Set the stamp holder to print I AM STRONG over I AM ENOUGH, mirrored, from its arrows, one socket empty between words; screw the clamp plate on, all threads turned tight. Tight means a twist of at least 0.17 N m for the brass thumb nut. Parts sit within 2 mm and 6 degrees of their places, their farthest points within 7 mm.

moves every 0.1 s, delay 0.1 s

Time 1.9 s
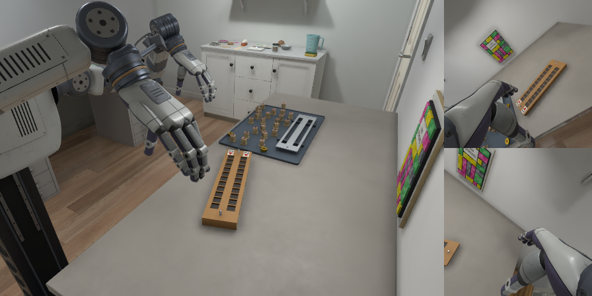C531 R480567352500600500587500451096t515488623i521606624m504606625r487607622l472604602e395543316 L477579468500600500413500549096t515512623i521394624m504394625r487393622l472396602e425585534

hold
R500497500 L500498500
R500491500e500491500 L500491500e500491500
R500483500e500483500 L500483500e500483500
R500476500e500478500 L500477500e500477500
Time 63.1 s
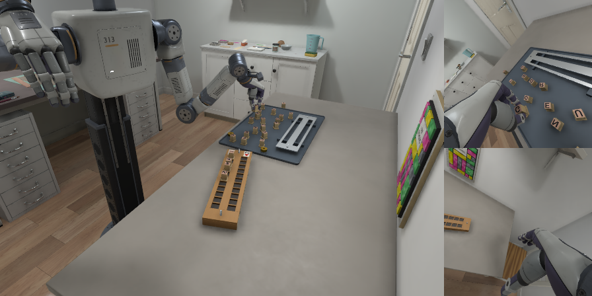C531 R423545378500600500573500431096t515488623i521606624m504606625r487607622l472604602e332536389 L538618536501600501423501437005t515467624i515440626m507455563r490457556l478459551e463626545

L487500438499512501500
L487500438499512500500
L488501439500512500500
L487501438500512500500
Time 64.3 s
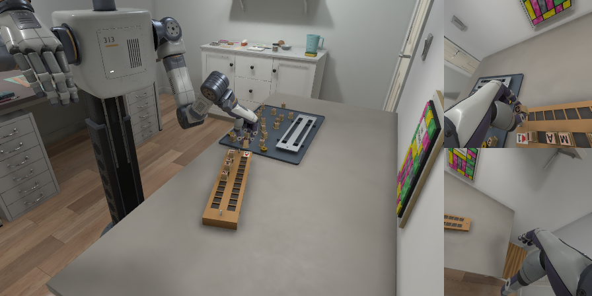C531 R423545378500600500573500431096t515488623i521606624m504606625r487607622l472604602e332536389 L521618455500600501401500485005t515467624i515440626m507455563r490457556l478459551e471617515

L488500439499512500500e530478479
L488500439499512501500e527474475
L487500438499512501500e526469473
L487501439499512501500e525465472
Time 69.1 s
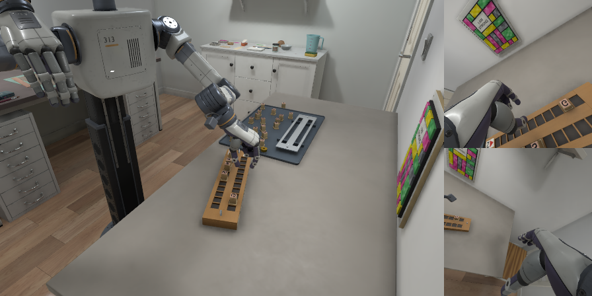C531 R423545378500600500573500431096t515488623i521606624m504606625r487607622l472604602e332536389 L521619434500600499401500515016t515475625i515431626m506456574r490460566l478461559e507595521

L523501557501495500500e513503551
L523501557501496500500e511500553
L523500557500496500500e509498555
L524500558500496500500e506494556
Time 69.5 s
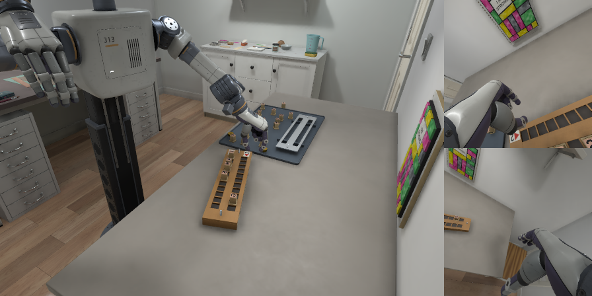C531 R423545378500600500573500431096t515488623i521606624m504606625r487607622l472604602e332536389 L531619459500600500400500508016t515475625i515431626m506456574r490460566l478461559e512595544

L523500558501496501500e504491556
L523500558501496500500e502486557
L523500557500495500500
L523500557500495500500
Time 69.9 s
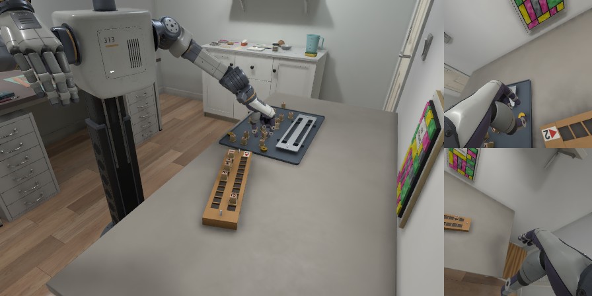C531 R423545378500600500573500431096t515488623i521606624m504606625r487607622l472604602e332536389 L541619483500600500400500502016t515475625i515431626m506456574r490460566l478461559e513590568

L523500558500496500500
L523500557500496500500
L524500558500495500500e492456552
L523500557500496500500e492446547
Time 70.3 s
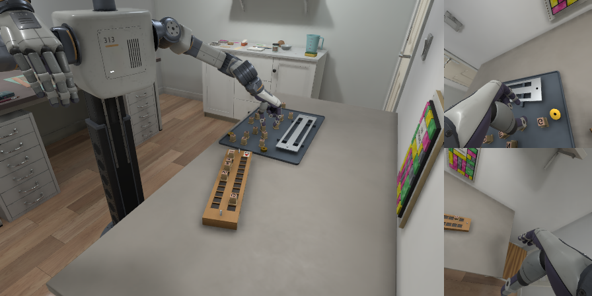C531 R423545378500600500573500431096t515488623i521606624m504606625r487607622l472604602e332536389 L551619508500600499400500496016t515475625i515431626m506456574r490460566l478461559e510576592

L523500557500496500500e492435542
L522503555500496500500e493428532
L519508547501496500500
L514515536501497500500
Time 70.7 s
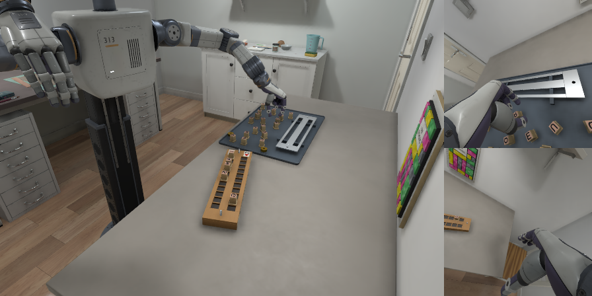C531 R423545378500600500573500431096t515488623i521606624m504606625r487607622l472604602e332536389 L561620532500600500401500490016t515475625i515431626m506456574r490460566l478461559e507548605

L509521522500498500500
L505522510
L502517504
L500509502
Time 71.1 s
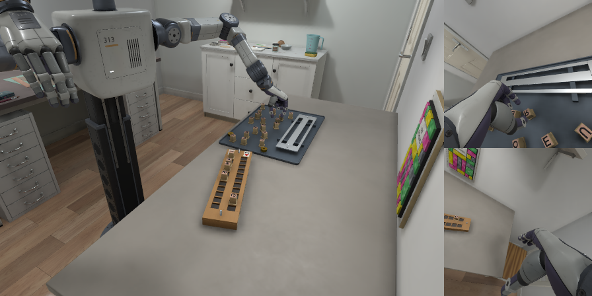C531 R423545378500600500573500431096t515488623i521606624m504606625r487607622l472604602e332536389 L565629540500600500401500487016t515475625i515431626m506456574r490460566l478461559e507546606

L499503500
hold
L500500499
hold
